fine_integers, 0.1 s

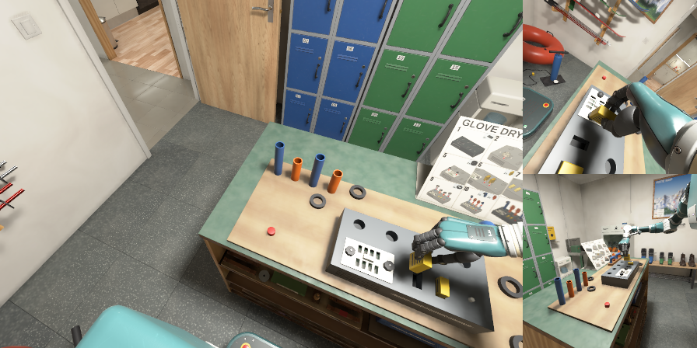R 440 -245 192, -9 21 -97, 2 98 21, 15, tips 15 32 124, 23 62 125, 6 61 125, -10 42 56, -22 42 51. Base. Camera 122 24 732, 56 25 -79, 40 -92 0
43969,-24463,19160,-145,-30357,-3226,1457,1537,3224,12438,2317,6212,12538,631,6150,12531,-1042,4245,5563,-2200,4187,5052,0,0,0

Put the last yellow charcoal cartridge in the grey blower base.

43439,-28043,16488,-62,-30195,-3315,19,1716,5322,11677,2179,5201,12222,574,5090,12047,-1065,4269,5548,-2125,4105,5118,-3,-4,-1
